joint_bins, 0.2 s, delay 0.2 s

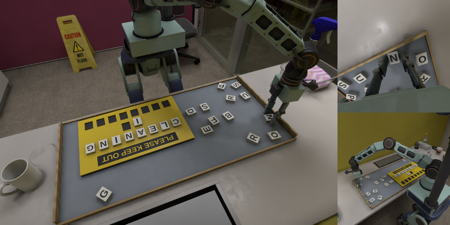R joints -20 70 31 62 -36 57 -26, 555 368 791, 0 0 -100, 98 -20 0, 41. Torso joints 367. Base. Camera 904 -190 1400, -64 20 -74, 33 94 -4

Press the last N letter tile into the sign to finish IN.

128 128 128 128 128 128 128 41 128 128 128 128
